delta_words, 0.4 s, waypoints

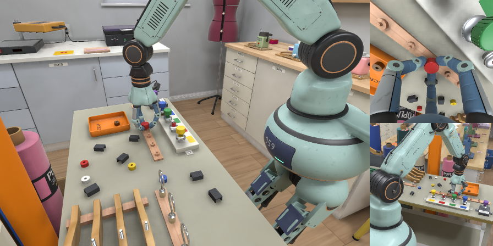R -138 384 658, -1 100 0, 56 0 -83, 22, tips 0 -19 146, 16 9 146, -16 9 146. Base. Camera 412, 0 50 87, 100 -1 0

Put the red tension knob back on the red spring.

R right 7 up 40 near 2 tipaway 0 close 16t500514494i482490490m517490490 B500500500
